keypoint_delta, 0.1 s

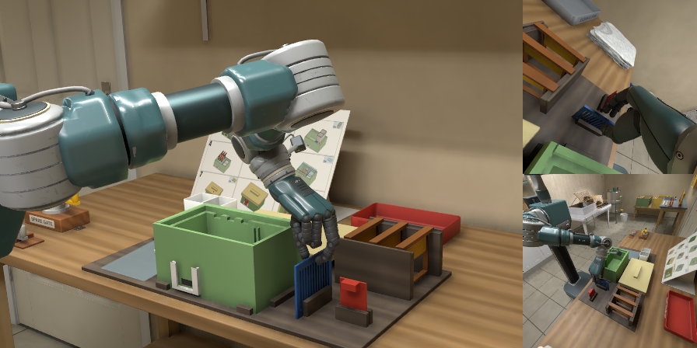R 72 443 1137, -1 100 -1, 80 0 -61, 20, tips 15 29 124, 24 64 125, 6 64 125, -10 40 66, -22 39 60. Base. Camera 553, -1 25 97, 100 4 0

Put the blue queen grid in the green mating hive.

R499506500506499496495499505t500504500i500496500m500496500r500500500l500500500
